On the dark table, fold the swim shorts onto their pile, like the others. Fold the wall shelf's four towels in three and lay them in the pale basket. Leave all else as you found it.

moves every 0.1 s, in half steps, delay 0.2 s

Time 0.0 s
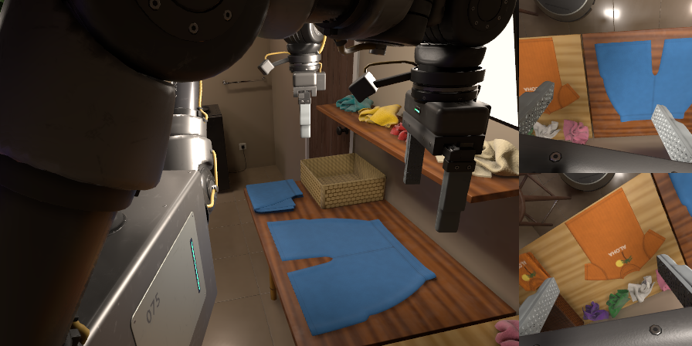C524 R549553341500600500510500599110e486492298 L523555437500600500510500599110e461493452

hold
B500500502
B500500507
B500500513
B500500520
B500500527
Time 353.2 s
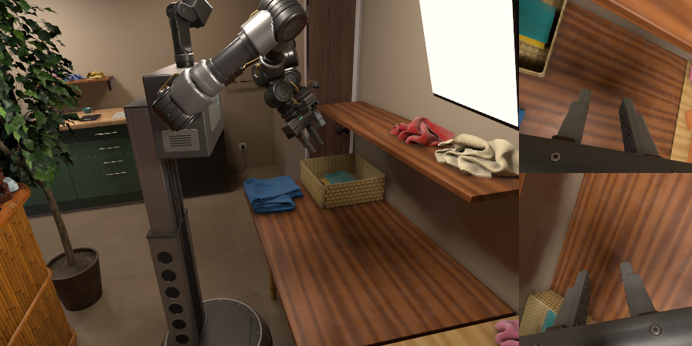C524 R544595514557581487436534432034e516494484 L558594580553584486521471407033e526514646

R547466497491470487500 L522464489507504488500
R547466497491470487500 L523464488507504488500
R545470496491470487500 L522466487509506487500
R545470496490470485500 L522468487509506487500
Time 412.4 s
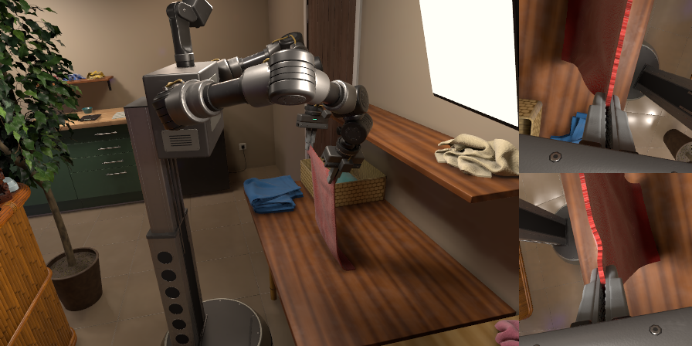C524 R549617493476590537597518517003e516526436 L540610552484597483403481483003e534521620

R456520493498500510500 L459520494499500507500
R471514495 L471512496
L488504499499500503500
hold
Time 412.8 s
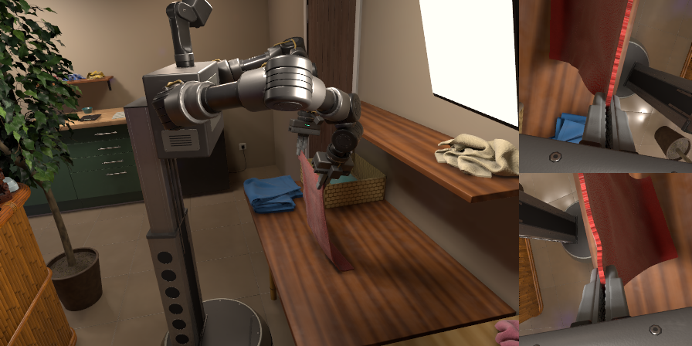C524 R540621491471589536596524517003e514528432 L531614550479596482404476483003e535526621

hold
L500500500
hold
hold
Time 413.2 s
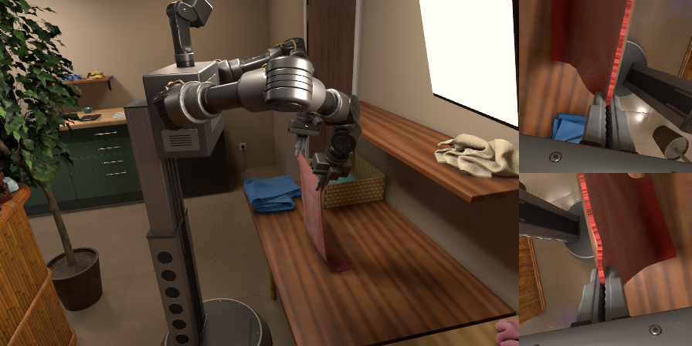C524 R540621491471589536595524517003e514529432 L531615550479596482405476483003e535526621

hold
hold
hold
hold
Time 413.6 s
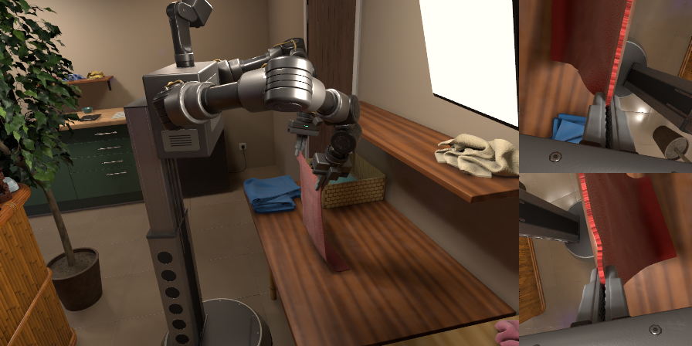C524 R540621491471589536595524517003e514529432 L531615550479596482405476483003e535527621

hold
hold
hold
hold
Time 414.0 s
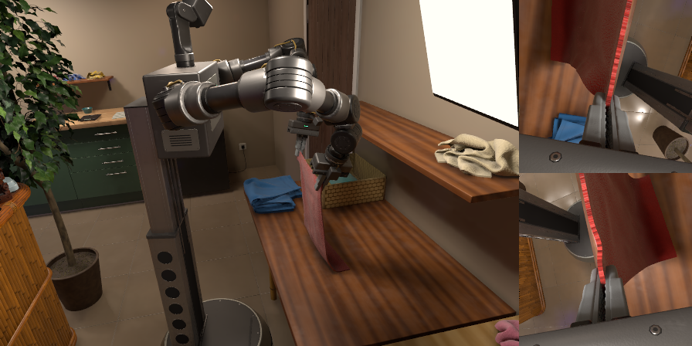C524 R540621491471589536595524517003e514529432 L531615550479596482405476483003e535527621

hold
hold
hold
hold
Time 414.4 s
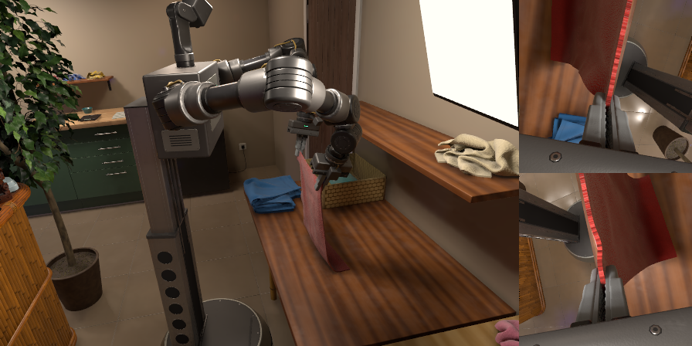C524 R540621491471589536595524517003e514529432 L531615550479596482405476483003e535527621

hold
L497502499
R498510496499498503500 L488512495499498503500
R496522491498494505500 L477524489498494505500
R492530488499492507500e512526512 L472530485499492507500
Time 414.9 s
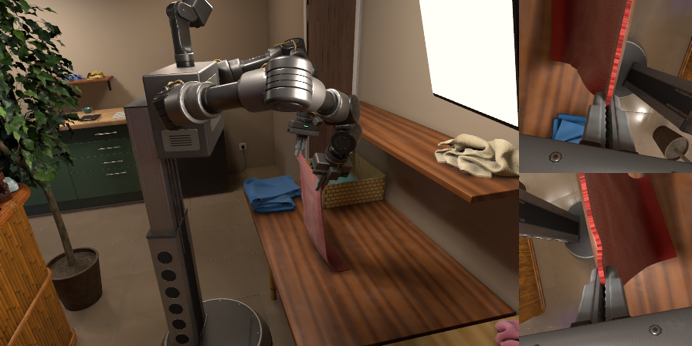C524 R540621491471589536595524517003e514529432 L530615550479596482405476483003e535527621

R492532488498490505500e511530508 L475532486499490507500e505528488
R490532489498490505500 L476534487499490507500e505528491
R489532492498492505500 L474534488498492505500
R486534494498494505500 L474536493498494505500
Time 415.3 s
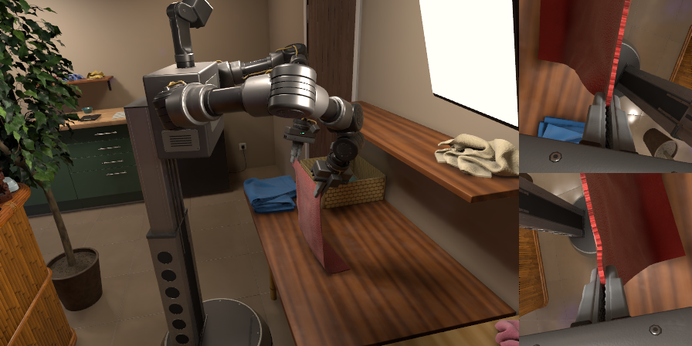C524 R539627489465588533593528523003e516533433 L525621547476595480407471477003e536532619

R485536496498496505500 L479536495498496505500
R484536495 L479538495
R482538495499500503500 L481540494499500503500
R479540493499502503500 L482540495499500503500
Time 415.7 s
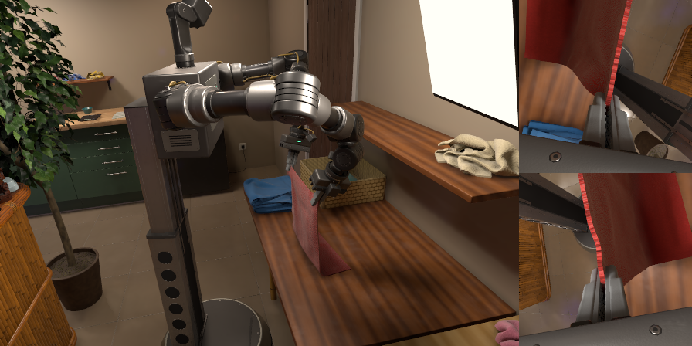C524 R536634488461587531591532526003e518537436 L521628545473594478409468474003e537538618

R479540495500500504500e500542491 L485538496499500503500
R487526497499500503500 L490524498499500503500
R496510500 L496510500
hold
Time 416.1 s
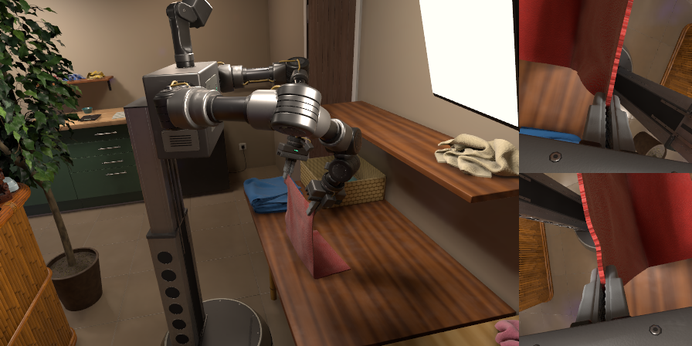C524 R532642487459586531591534525003e518543434 L517636544471593478409466475003e538545617

hold
hold
hold
hold
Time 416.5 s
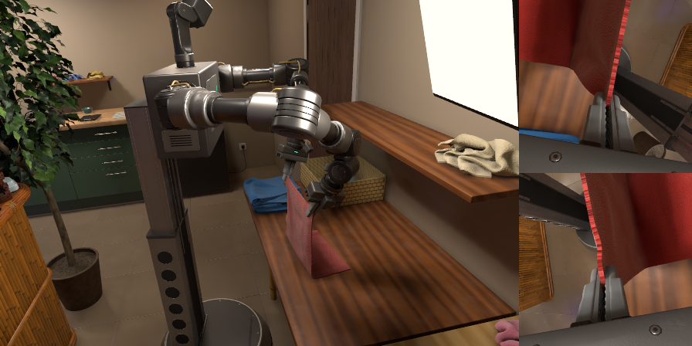C524 R532642487459586531591534525003e518545434 L517637544471593478410465475003e538546617

Re499504498 Le500498500
R498498501e498506496 L500498500e499500503
Re496508496 Le499504503
Re496508496 Le500506504
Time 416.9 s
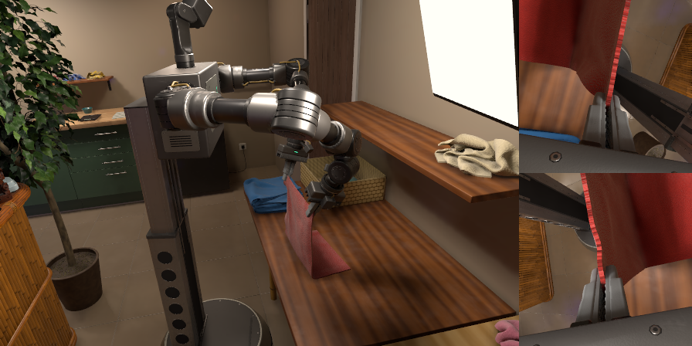C524 R532642487459586531591534525003e518545434 L517637544471593478410466475003e538546617

Re496510496 Le498508505
Re496510496 Le498508505
Re494514496 Le498510505
Re494514496 Le496510506
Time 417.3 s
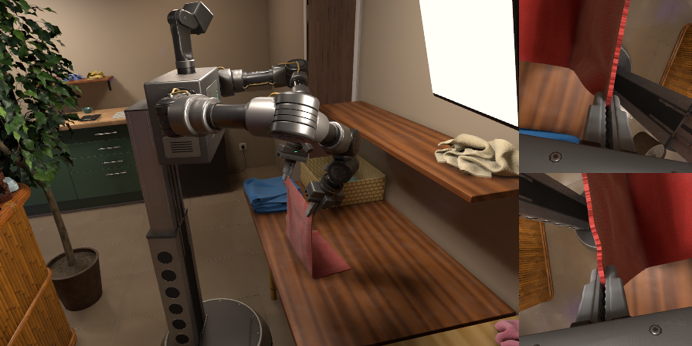C524 R532642487459586531591534525003e517547433 L517637544471593478410466475003e538547617

Re494516496 Le496514506
Re494514496 Le496512506
R500498500e494514496 Le496510504
Re492516497 Le496512504
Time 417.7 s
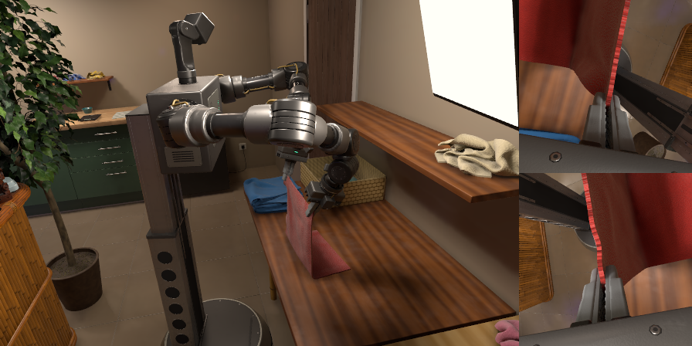C524 R532642487459586531591534525003e515550432 L517637544471593478410466475003e537550618

Re492516497 Le494514505
Re492516497 Le494514505
Re493516499 Le494514505
Re493516499 Le494512505
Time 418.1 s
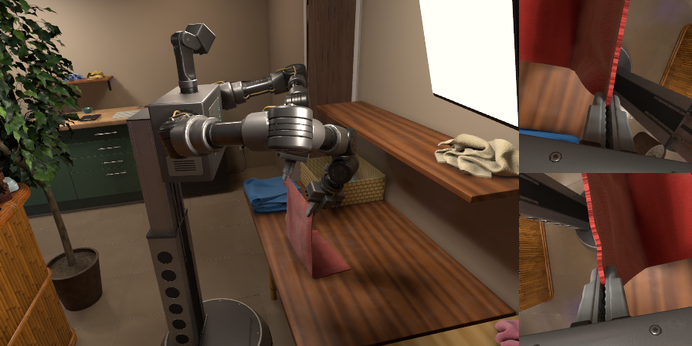C524 R532642487459586531591534525003e514553431 L517637544471593478410466475003e536552619

Re493516499 Le494512505
Re494516501 Le492512506
R500502500e494516501 Le491514504
Re495510503 L500500500
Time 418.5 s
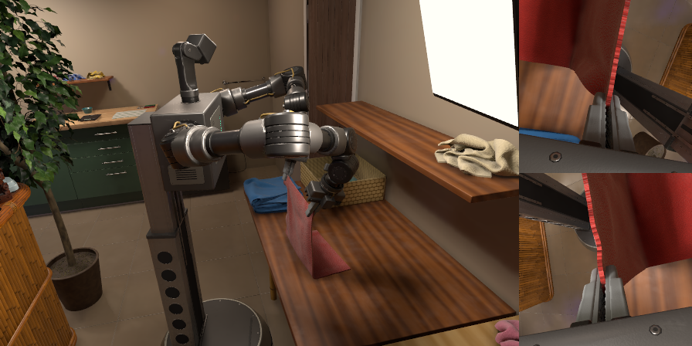C524 R532642487459586531591534525003e512556430 L517637544471593478410466475003e535555620

L498502501
Re500504500 Le498504501
hold
hold
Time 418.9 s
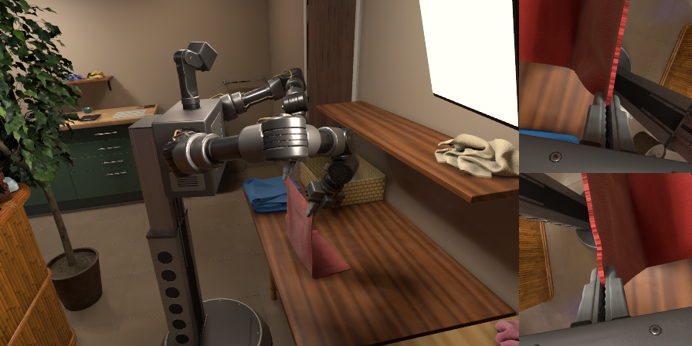C524 R532642487459586531591534525003e511558430 L517636544471593478410466475003e533557621

hold
hold
hold
hold
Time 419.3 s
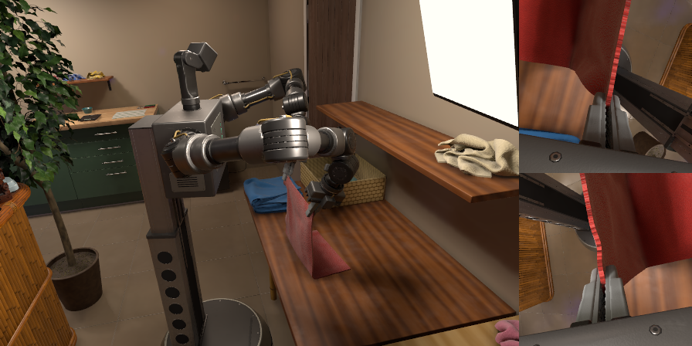C524 R532642487459586531591534525003e511559430 L517637544471593478410466475003e533557621

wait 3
R515516504501498497500 L513516503501500497500
R532530506502498495500 L528532506501498493500
R542540508503498492500 L538540508502498490500
R545540509502498490500 L540540509502498490500
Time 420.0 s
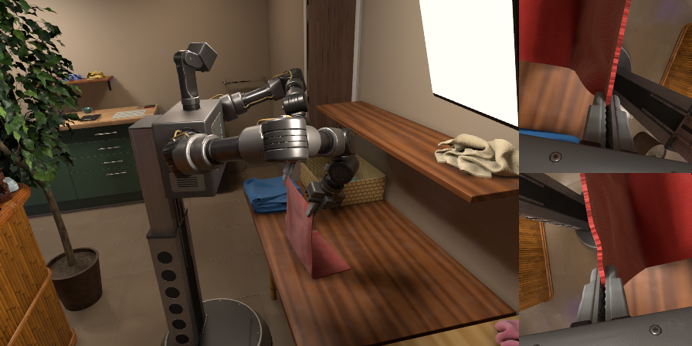C524 R533643487460586531591533525003e512560431 L518638544471593478409466475003e534557621

R542538508502498490500 L537540506504498489500
R541538506502498490500 L537540506504498489500
R542538508504498489500 L537540506502498490500
R543538510504498489500 L539540507500498491500
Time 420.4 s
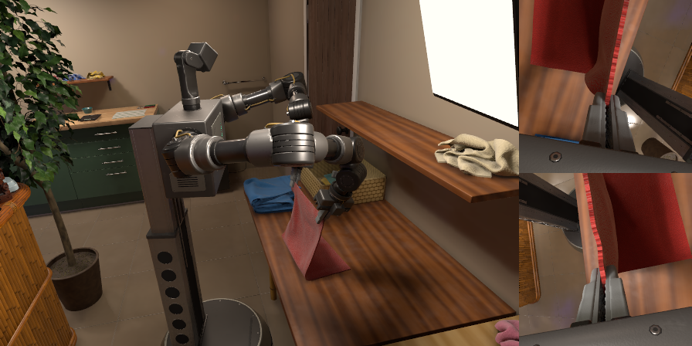C524 R541651488464588532592528527003e516564435 L525646546478595479408472473003e535561620

R541540511502498490500 L539540507500498491500
R541540511503500492500 L538540510500498491500
R539538512503500492500 L538538510497498490500
R539538512503500492500 L538540510497498490500
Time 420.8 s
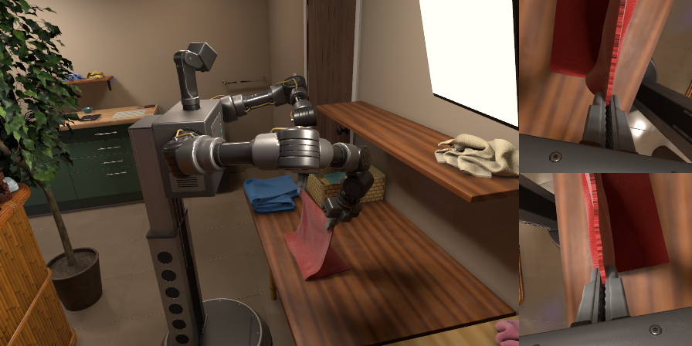C524 R550659490469589533593522529003e520569439 L533654547484597480407478472003e536565619

R540538514502500490500 L539538512497500490500
R540540514503500492500 L540540514497500490500
R540538514503500492500 L540538514497498490500
R540540514501500493500 L540538514497498490500
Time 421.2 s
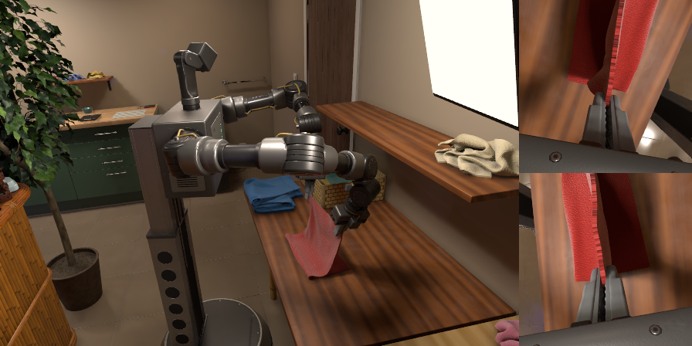C524 R558666493473590535594517529003e523574445 L541662549490597478406484471003e537570620

R538538514500500491500 L540538514497498490500
R538538514502500490500 L539538512497500490500
R540540514503500492500 L539540512497500490500
R539540512503500492500 L539538512497500490500
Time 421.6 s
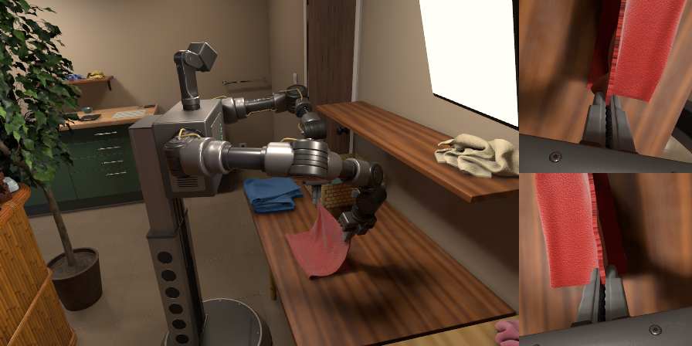C524 R566674495477591536595512530003e527581451 L549669552496597476405489471003e537576622

R539540512503500492500 L539538512497500490500
R540538514502500490500 L539538512497500490500e500522500
R540538514502502490500 L539540512499498489500
R539538512502502490500 L537540511499498489500
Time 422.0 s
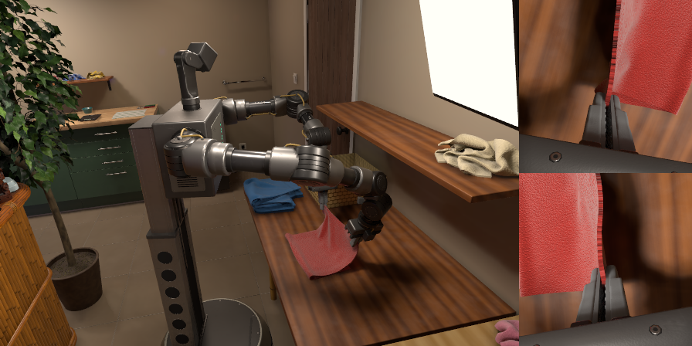C524 R574682498482591537595506530003e529588458 L557677554502597475404494471003e537581623

R541538511504500489500 L537538511499500489500
R539540512502500490500 L539538512497500490500
R540540514503500492500 L539540512498500492500
R542540513503500492500 L539540512499500489500
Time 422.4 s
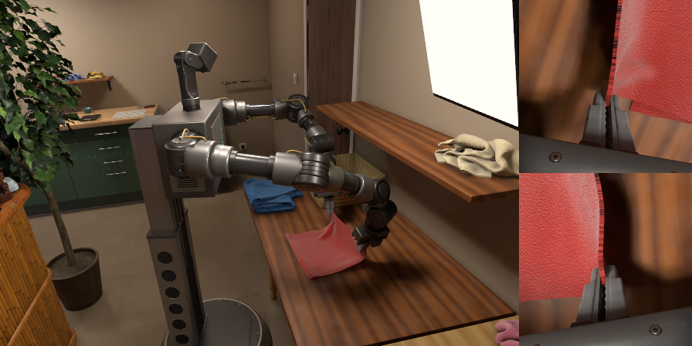C524 R582690500488591539595500530003e530596466 L565685556508596474404500471003e538586623

R542540513502500490500 L538540510499500489500
R538536510502502490500 L537536511499500489500
R524524508501500493500 L523522506
hold
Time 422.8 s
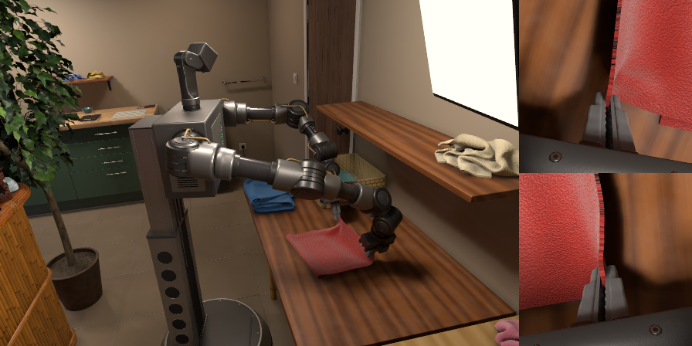C524 R590698503492591540595495530003e530609479 L573694559514595473404506471003e537593622

R503502501501500497500 L500500500
R500500500
hold
hold
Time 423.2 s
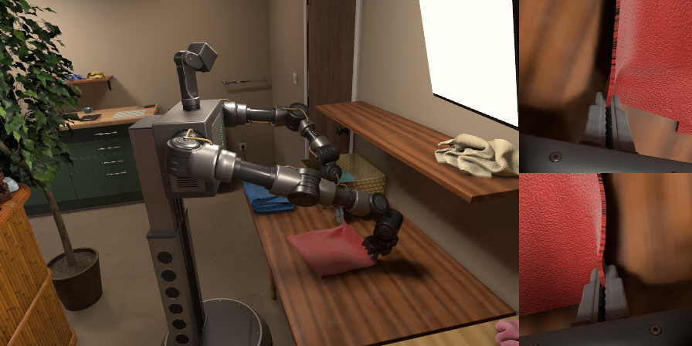C524 R593701504495591541595492530003e528616484 L576696559517595473405509471003e537595622

R497502508 L498506510
R493504517 L498510519
R492504524e505482491 L496514524
R492504524 L498512523
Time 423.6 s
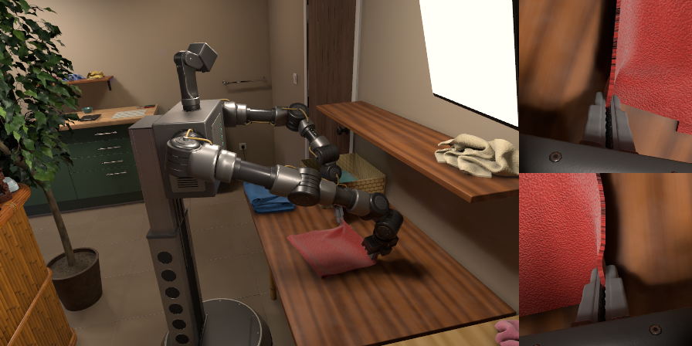C524 R593701504495591541595492530003e528615484 L576697560517595473405508471003e537595623

R494502514 L499508516
hold
hold
hold
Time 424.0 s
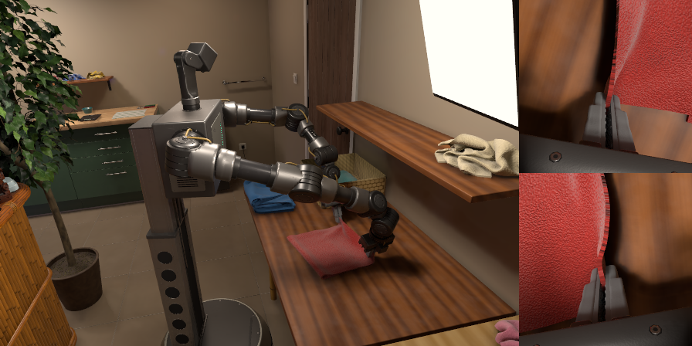C524 R591702509495591541595492530003e529612483 L575699564517595473405508471003e537597626

hold
hold
hold
R501502497
hold
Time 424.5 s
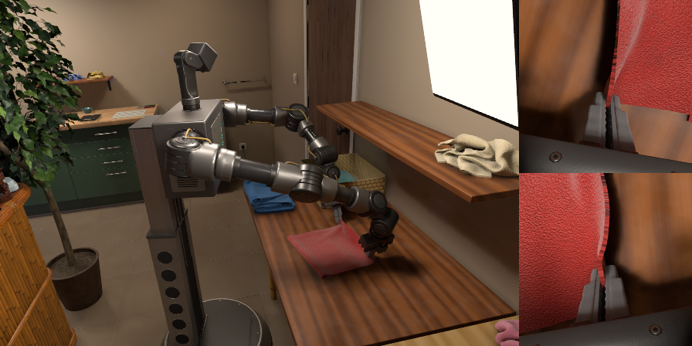C524 R591702508495591541595492530003e529612483 L575699564517595473405508471003e537597626

hold
R500500500
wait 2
R502500499500500500510 L502500499500500500510
R503500501501500497513 L503500501500500500513
